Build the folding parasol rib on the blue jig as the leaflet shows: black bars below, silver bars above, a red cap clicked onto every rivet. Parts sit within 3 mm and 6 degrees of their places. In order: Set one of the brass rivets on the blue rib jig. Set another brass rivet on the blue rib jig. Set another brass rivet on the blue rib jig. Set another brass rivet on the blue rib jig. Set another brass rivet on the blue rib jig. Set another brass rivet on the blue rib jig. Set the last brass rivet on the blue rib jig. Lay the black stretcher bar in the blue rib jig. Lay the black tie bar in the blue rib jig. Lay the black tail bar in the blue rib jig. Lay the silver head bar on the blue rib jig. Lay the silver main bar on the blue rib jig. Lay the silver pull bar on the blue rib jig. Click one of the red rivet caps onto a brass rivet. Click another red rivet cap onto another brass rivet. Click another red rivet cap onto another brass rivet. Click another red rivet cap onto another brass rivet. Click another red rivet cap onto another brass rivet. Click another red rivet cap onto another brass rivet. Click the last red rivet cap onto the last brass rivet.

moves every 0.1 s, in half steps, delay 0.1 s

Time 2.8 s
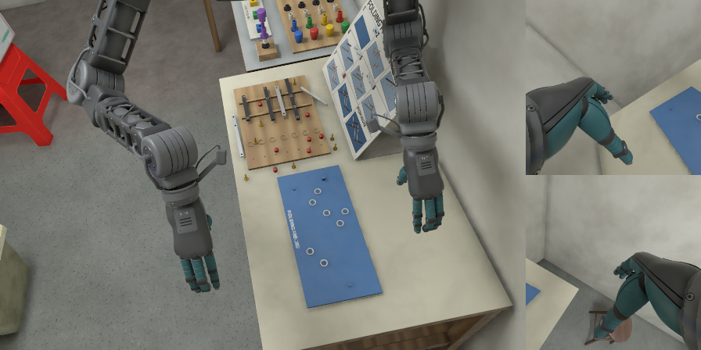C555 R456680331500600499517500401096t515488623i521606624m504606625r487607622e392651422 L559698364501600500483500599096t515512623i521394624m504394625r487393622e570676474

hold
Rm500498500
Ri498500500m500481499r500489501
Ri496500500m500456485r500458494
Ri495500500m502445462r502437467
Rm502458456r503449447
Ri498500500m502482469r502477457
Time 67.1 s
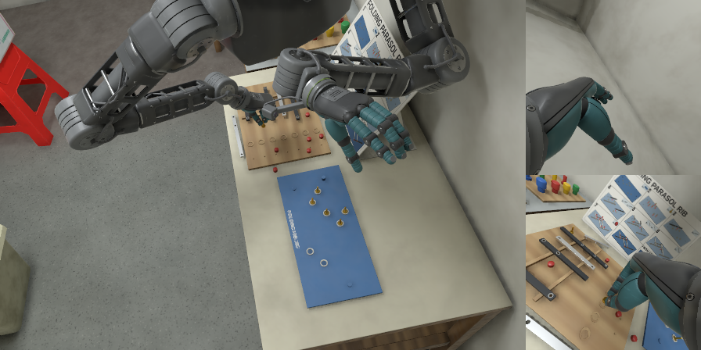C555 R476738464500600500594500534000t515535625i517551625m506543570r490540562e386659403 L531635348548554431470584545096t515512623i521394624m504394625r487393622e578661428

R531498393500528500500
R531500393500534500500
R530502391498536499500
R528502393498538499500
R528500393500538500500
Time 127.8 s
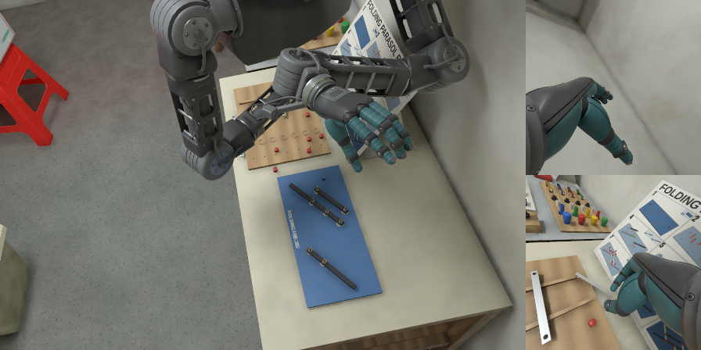C555 R517741495487599510565500576010t515529624i515564625m506544575r490540566e448694405 L531635348548554431469584545096t515512623i521394624m504394625r487393622e578661428

R500530547
R500534521
R499530504
R499524502
R500518500
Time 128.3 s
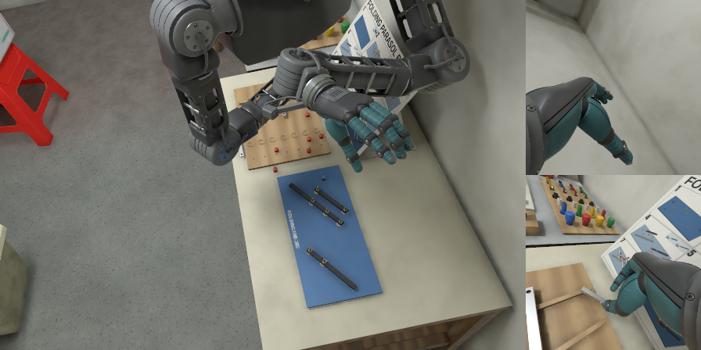C555 R517749507487599510564501576010t515529624i515564625m506544575r490540566e450696415 L531635348548554431470584545096t515512623i521394624m504394625r487393622e578661428

R500512500
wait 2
R500500500
hold
R500502500
R500510500
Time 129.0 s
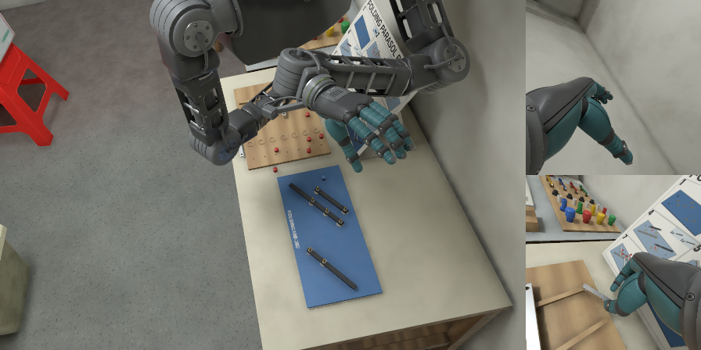C555 R517752507487599510564500576010t515529624i515564625m506544575r490540566e450696415 L531635348548554431470584545096t515512623i521394624m504394625r487393622e578661428

R500518500
R500520500
R500516500
R500510500
hold
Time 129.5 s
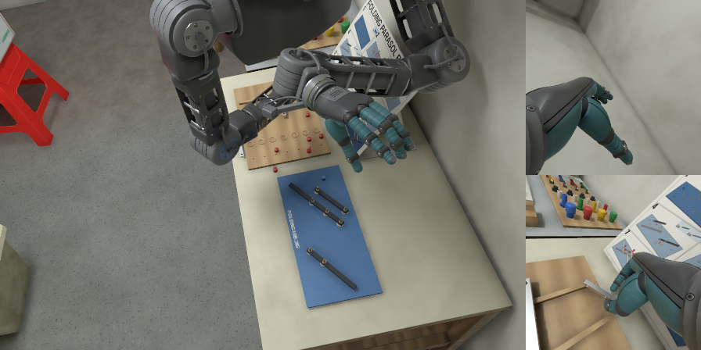C555 R517756507487599510564500576010t515529624i515564625m506544575r490540566e451696415 L531635348548554431470584545096t515512623i521394624m504394625r487393622e578661428

hold
Rt500504500i500497500
hold
Rt500504500
Rt500504500i500497500
Ri500497500
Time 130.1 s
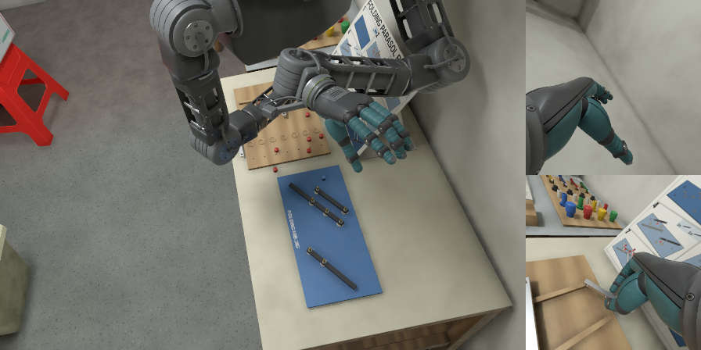C555 R517756507487599510564500576005t515533624i516561625m506544575r490540566e451696415 L531635348548554431470584545096t515512623i521394624m504394625r487393622e578661428

Rt500503500i501497500
Rt500504500i501496500
hold
Rt500499500i500496500
Rt500502499i500499499m500500499
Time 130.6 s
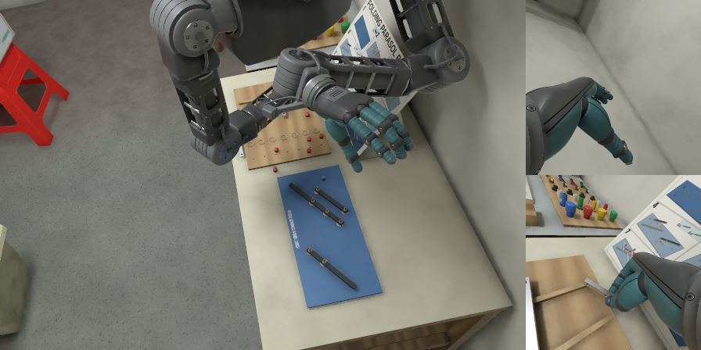C555 R517756507487599510564500576000t515537625i516557625m506544575r490540566e451696415 L531635348548554431470584545096t515512623i521394624m504394625r487393622e578661428

R500498500m500500498r500500499
R500492500t500505499i500499499m500500497r500500498
R500482500i500498500
R500474500t500503500i500497500m500500498r500501498
R500472500
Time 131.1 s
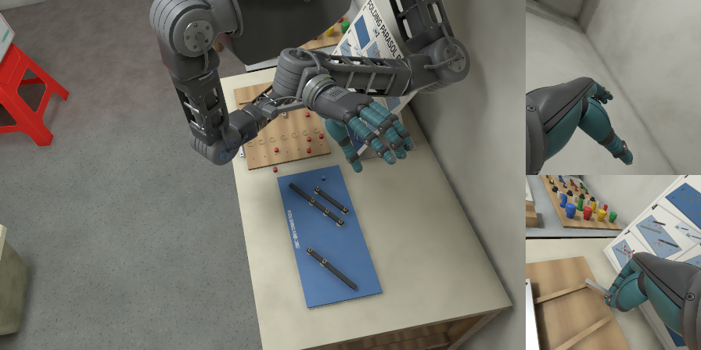C555 R517754507487599510564500576000t515538624i516558625m506544572r490540564e450696415 L531635348548554431470584545096t515512623i521394624m504394625r487393622e578661428

R500478500
R500484500
hold
hold
R500500500
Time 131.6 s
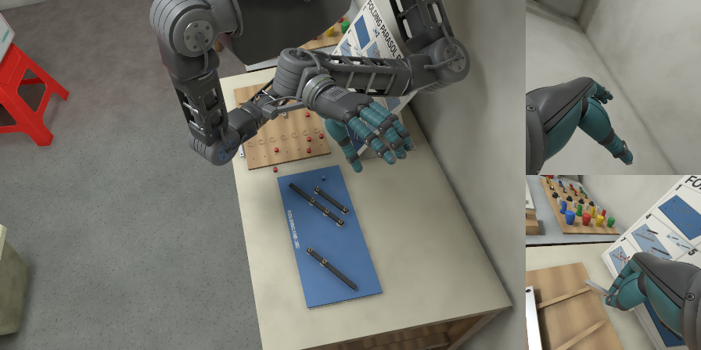C555 R517749507487599510564500576000t515537625i516557626m506544571r490541563e450696415 L531635348548554431470584545096t515512623i521394624m504394625r487393622e578661428

hold
R500498500
R494486500498504499500
R484476500497510497500
R462476499494516495500
R443486499491524492500
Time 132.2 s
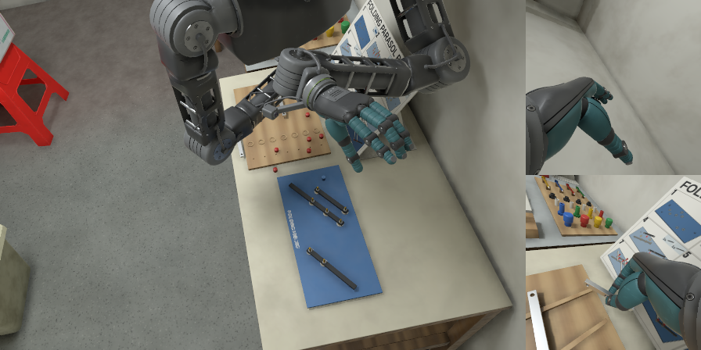C555 R515746507489599509568500573000t515537625i516557626m506544571r490541563e447695415 L531635348548554431470584545096t515512623i521394624m504394625r487393622e578661428

R438500499489528491500
R448512500489528491500
R469522500489522491500
R484526500491516495500
R493524502
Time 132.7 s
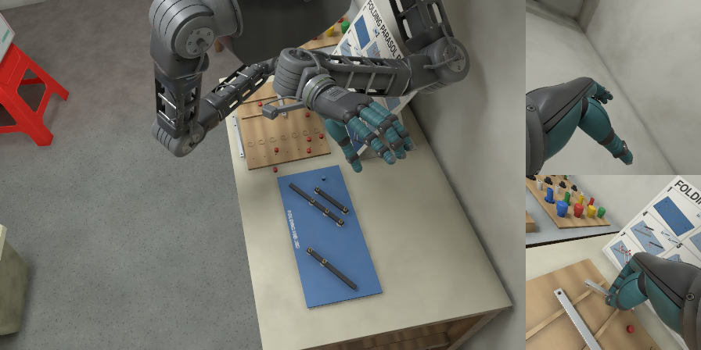C555 R502748506498600502583500556000t515537625i516557626m506544571r490541563e427692421 L531635348548554431470584545096t515512623i521394624m504394625r487393622e578661428

R499518502498502499500
R500514500e507502495
R500510500
R500510500
R500510500
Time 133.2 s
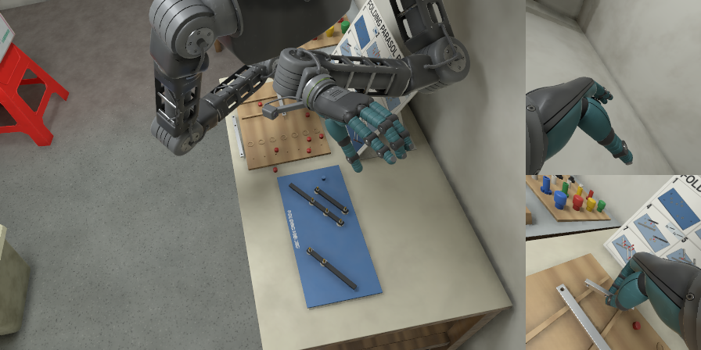C555 R502752506499600501584500554000t515537625i516557626m506544571r490541563e427691422 L531635348548554431470584545096t515512623i521394624m504394625r487393622e578661428

R500508500
R501506498t500502499i500498499
R500504500t500501500i500499500
Rt500499500i500501500
Rt500497500i500503500
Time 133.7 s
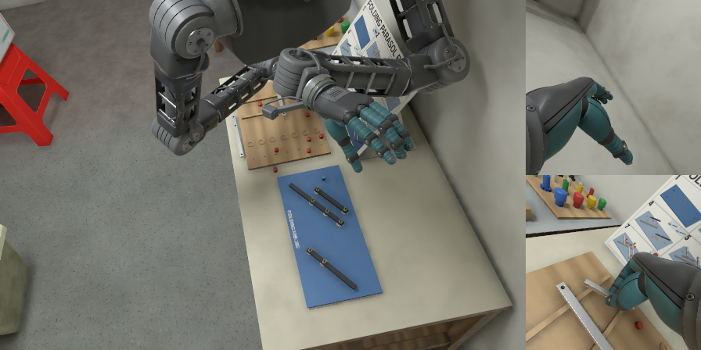C555 R502754506499600501584501554000t515537625i516558626m506544571r490541563e427691422 L531635348548554431470584545096t515512623i521394624m504394625r487393622e578661428

R500500500t500495500i499505500
Rt500491500i499508500m500500502r500500501
Rt500493500i499506500r500499502
Rt500496500m500500502r500499503
Ri500501500m500500502
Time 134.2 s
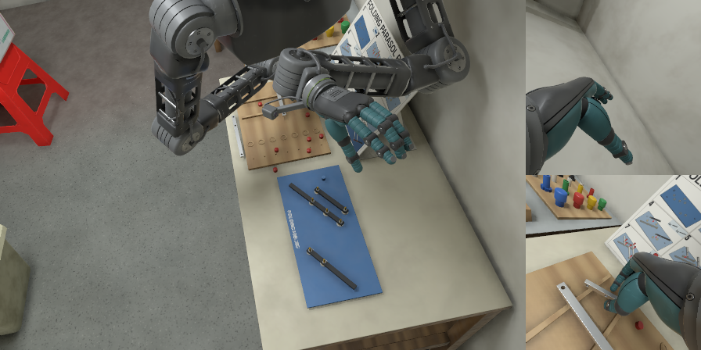C555 R502754506499600501584501554011t515528625i515565626m506544573r490540564e427691422 L531635348548554431470584545096t515512623i521394624m504394625r487393622e578661428

hold
hold
R498496499
R498490499
R497490497
R496494499
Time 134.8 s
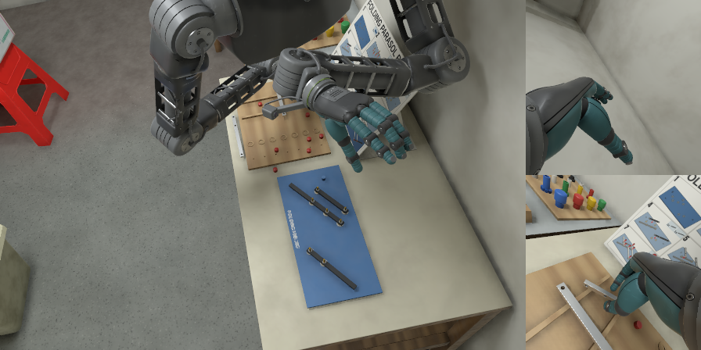C555 R502752506499600501584500554012t515528625i515565626m507544574r490540566e427691422 L531635348548554431470584545096t515512623i521394624m504394625r487393622e578661428

hold
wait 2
R498498499
R497496497
R494498495
R492498494
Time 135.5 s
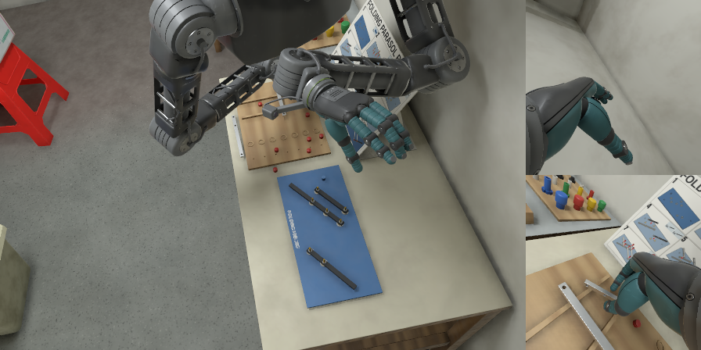C555 R501752506499600501584501554012t515528625i515565626m507544574r490540566e426691421 L531635348548554431470584545096t515512623i521394624m504394625r487393622e578661428

R491498492
R490498494
R490500494
R492498494
R497496497
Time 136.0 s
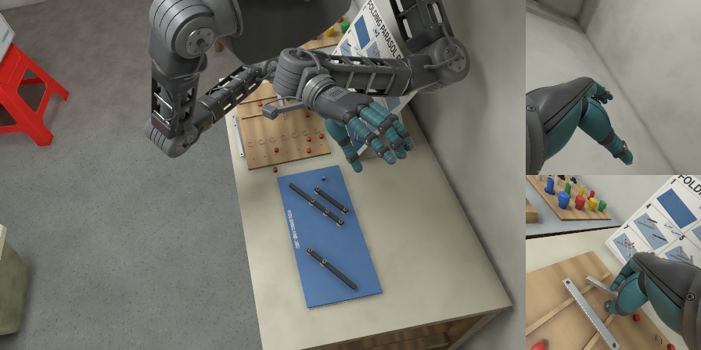C555 R498751504499600501584500554012t515528625i515566626m507544574r490540566e423690419 L531635348548554431470584545096t515512623i521394624m504394625r487393622e578661428

R502496501
R506496505
R510498506
R510500506
R509500505
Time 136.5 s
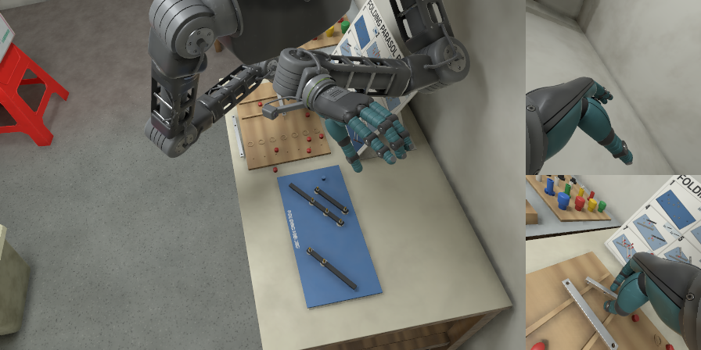C555 R499750504499600501584501554012t515528625i515566626m507544574r490540566e424690420 L531635348548554431470584545096t515512623i521394624m504394625r487393622e578661428

R503500503
hold
hold
R494498498498502499500t500507500i500494500
R491496495
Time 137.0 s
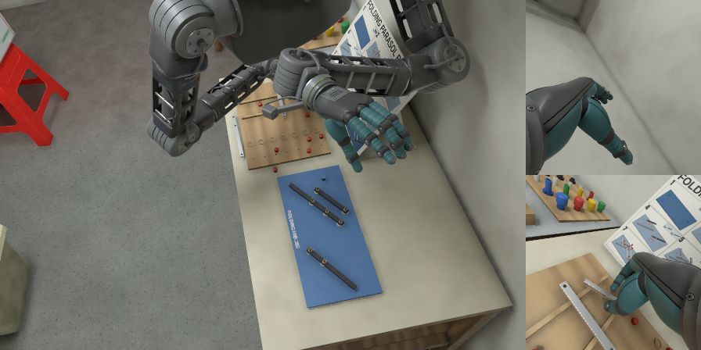C555 R500750505499600500584501554012t515528625i515565626m507544574r490540566e425691421 L531635348548554431470584545096t515512623i521394624m504394625r487393622e578661428

R488496495t500507500i500494500
R491498495t500506500i501494500
R496500499t500506500i501494500
Rt500506500i501493500
R500504500t500504499
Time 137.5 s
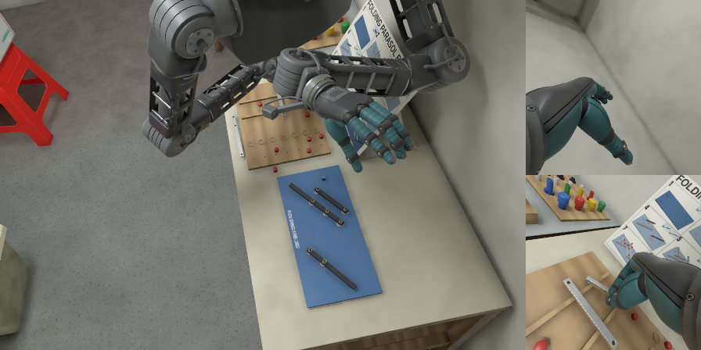C555 R498750504500600500584500554000t515538625i516556626m506544574r490540566e422690420 L531635348548554431470584545096t515512623i521394624m504394625r487393622e578661428

R500508500t501507498i501493498m500500499r500500499
R500510500t501511496i502489496m500500497r500500497
R500506500t501509497i502491497
R504504501t501505499i501495499m500500497r500500497
R507502504m500500497r500500497
